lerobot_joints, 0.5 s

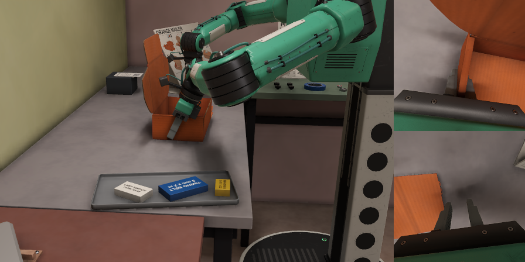R joints 71 63 -91 120 72 -87 63, 455 -321 39, -4 -13 -99, -6 -99 13, 30. L joints 70 37 -97 119 42 -77 82, 524 103 21, 42 -5 -91, -12 -99 0, 9. Torso joints 646. Base. Camera 459 1380 465, -1 -95 -32, -100 1 1
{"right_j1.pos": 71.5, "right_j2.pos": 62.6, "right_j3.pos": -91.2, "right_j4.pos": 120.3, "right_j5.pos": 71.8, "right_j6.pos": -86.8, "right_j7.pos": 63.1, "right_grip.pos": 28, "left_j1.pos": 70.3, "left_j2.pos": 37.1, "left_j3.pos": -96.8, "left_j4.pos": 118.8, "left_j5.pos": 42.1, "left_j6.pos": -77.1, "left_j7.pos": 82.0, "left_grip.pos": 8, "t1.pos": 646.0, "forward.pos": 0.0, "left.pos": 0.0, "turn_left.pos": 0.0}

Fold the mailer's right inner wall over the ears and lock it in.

{"right_j1.pos": 69.8, "right_j2.pos": 61.0, "right_j3.pos": -93.7, "right_j4.pos": 119.9, "right_j5.pos": 68.6, "right_j6.pos": -84.2, "right_j7.pos": 66.5, "right_grip.pos": 28, "left_j1.pos": 68.6, "left_j2.pos": 37.1, "left_j3.pos": -98.0, "left_j4.pos": 118.7, "left_j5.pos": 36.4, "left_j6.pos": -76.4, "left_j7.pos": 84.7, "left_grip.pos": 0, "t1.pos": 645.5, "forward.pos": 0.0, "left.pos": 0.0, "turn_left.pos": 0.0}
